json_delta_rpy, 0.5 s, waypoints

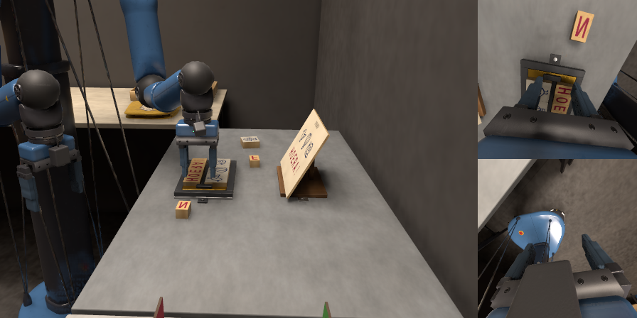R 255 -240 62, 0 0 -100, 0 -100 0, 94. L 428 28 63, 0 0 -100, -87 -49 0, 56. Base. Camera 984 -697 439, -49 80 -35, 85 52 1

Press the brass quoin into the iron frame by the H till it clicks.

{"right": {"position": {"x": -0.4, "y": 0.2, "z": 0.1}}, "left": {"position": {"x": -116.2, "y": 4.9, "z": 3.4}, "rotation": {"roll": 0.0, "pitch": 0.2, "yaw": 0.0}}}
